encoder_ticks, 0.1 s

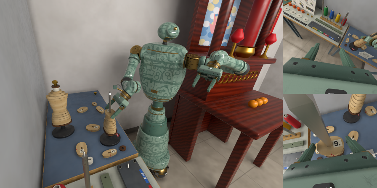R joints 48 -5 -39 75 19 -118 104, 613 -103 1011, 60 -40 -69, -55 -83 1, 99. L joints 84 91 -60 130 100 -70 48, 452 352 1238, 73 -21 -65, -26 -96 1, 67. Torso joints 405. Base. Camera 1206 362 1485, -83 -37 -42, -44 89 8
2590,1996,1602,2902,2270,710,3237,99,2998,3080,1361,3526,3182,1254,2599,67,405,0,0,2048

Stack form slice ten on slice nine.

2576,1978,1615,2937,2268,665,3241,108,2998,3083,1361,3527,3183,1255,2597,67,405,0,0,2048
